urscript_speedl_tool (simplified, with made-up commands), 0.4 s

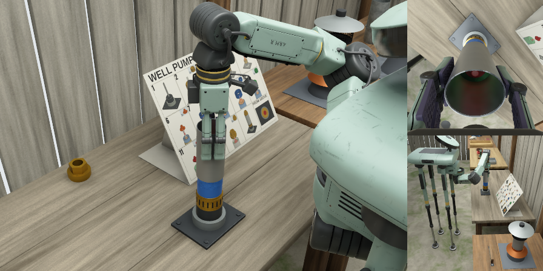R 24 517 747, 0 100 0, -7 0 100, 59. Base. Camera 740, 1 56 83, 100 -2 0

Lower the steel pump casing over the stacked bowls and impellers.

speedl(in_tool([0.001, 0.000, 0.095, 0.00, 0.00, -0.16]), a=5)
rq_move(151)
set_base([0.000, 0.000, 0.000])
